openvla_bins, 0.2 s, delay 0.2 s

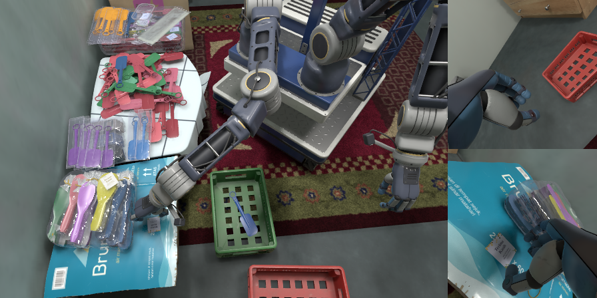R -217 208 790, 0 53 85, -98 17 -10, 29, tips 12 11 91, 13 68 91, 5 37 62, -8 34 55. L 403 123 658, 0 53 85, 3 -85 53, 20, tips 13 -23 104, 18 -55 105, 3 -56 105, -11 -56 103. Camera 1065, -1 -53 -85

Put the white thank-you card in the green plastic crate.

129 134 134 128 128 128 92 128 128 128 128 128 128 128 128 128 128 128 128 128 128 128 128 128 128 63 128 128 128 128 128 128 128 128 128 128 128 128
